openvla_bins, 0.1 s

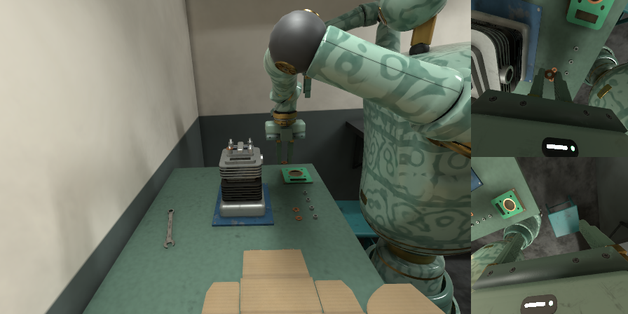R 297 -269 1029, 6 92 38, 19 -39 90, 110. L 151 9 764, 6 92 38, 100 -4 -6, 20. Base. Camera 458, -6 -92 -38

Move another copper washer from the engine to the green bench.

128 128 128 128 128 128 255 134 144 133 128 128 128 0 128 128 128
